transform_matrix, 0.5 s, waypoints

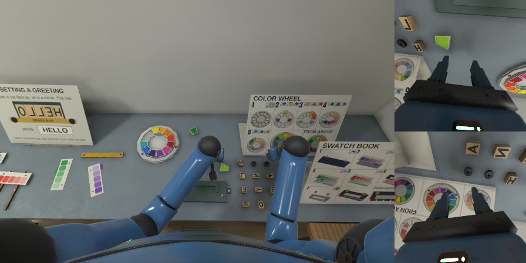R 466 -337 106, 35 -12 -93, -23 95 -21, 53. L 458 -68 80, 26 -12 -96, 16 98 -8, 53. Base. Head 0 57. Camera 100 0 848, 54 0 -84, 0 -100 0
right matrix: -0.908 -0.228 0.352 0.466 -0.284 0.952 -0.116 -0.337 -0.309 -0.205 -0.929 0.106; gripper: 0.053
left matrix: -0.952 0.156 0.262 0.458 0.127 0.984 -0.124 -0.068 -0.278 -0.085 -0.957 0.080; gripper: 0.053
base: 0.000 0.000 0.000
head: 0.000 0.995

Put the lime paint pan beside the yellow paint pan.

right matrix: -0.907 -0.228 0.353 0.466 -0.284 0.952 -0.115 -0.337 -0.309 -0.205 -0.929 0.106
left matrix: -0.915 0.221 0.338 0.439 0.208 0.975 -0.076 -0.126 -0.347 0.000 -0.938 0.062
head: 0.001 0.996
